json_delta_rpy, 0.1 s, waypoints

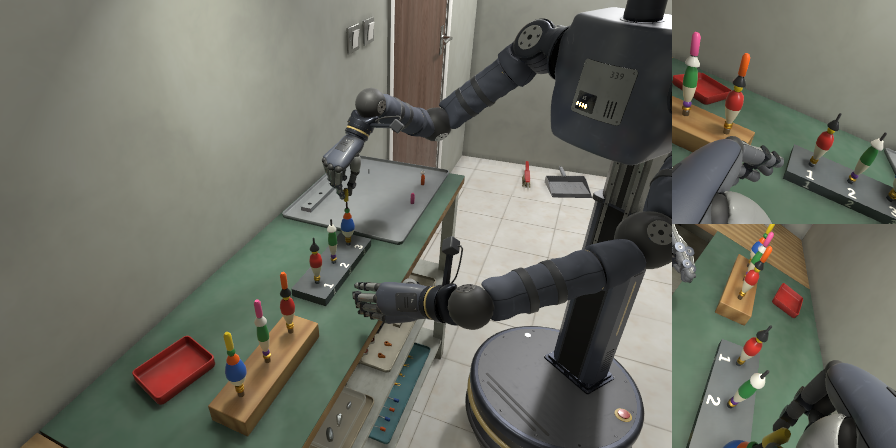R 607 -271 178, 2 1 -100, 96 27 3, 2, tips 15 34 124, 16 57 125, 7 45 63, -10 42 56, -22 42 51. L 665 14 111, -30 -79 -54, -92 38 -4, 96, tips 15 12 123, 21 -106 124, 4 -106 125, -12 -107 122, -28 -104 102. Base. Camera 1077 660 755, -36 -76 -54, -89 46 -5

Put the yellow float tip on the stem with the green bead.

{"right": {"position": {"x": -0.3, "y": -0.5, "z": -9.6}, "rotation": {"roll": 0.0, "pitch": 0.0, "yaw": -0.2}, "grip": 0.00, "thumb": {"thumb_x": 0.9, "thumb_y": 7.0, "thumb_z": -2.2}, "index": {"index_x": 1.2, "index_y": -7.0, "index_z": -2.9}, "middle": {"middle_x": 0.0, "middle_y": 0.0, "middle_z": -0.2}, "ring": {"ring_x": -0.5, "ring_y": -0.6, "ring_z": 0.7}, "little": {"little_x": 0.7, "little_y": -0.9, "little_z": 0.5}}, "left": {"position": {"x": -0.4, "y": 0.2, "z": 0.2}}, "base": {"forward": 0.0, "left": -0.2, "turn_left": 0.0}}
